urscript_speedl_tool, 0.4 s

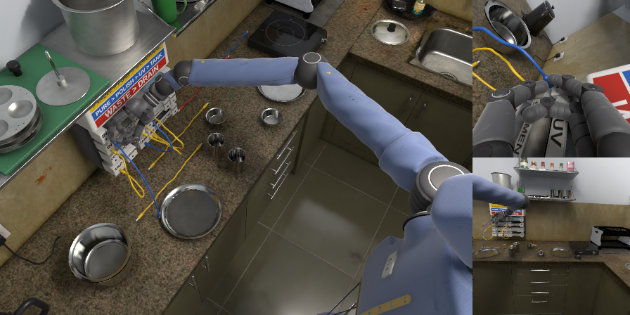R -431 1168 859, -70 42 -58, -60 -78 16, 0, tips 0 -17 169, 15 3 173, -15 -26 119. Base. Camera 1502, 0 83 55, 100 0 0

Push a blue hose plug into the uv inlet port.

speedl(in_tool([0.008, -0.008, -0.003, 0.00, 0.00, 0.00]), a=5)
rq_move(255)
set_thumb([0.000, 0.000, 0.000])
set_index([0.000, 0.000, 0.000])
set_middle([0.000, 0.000, 0.000])
set_base([0.000, 0.000, 0.000])
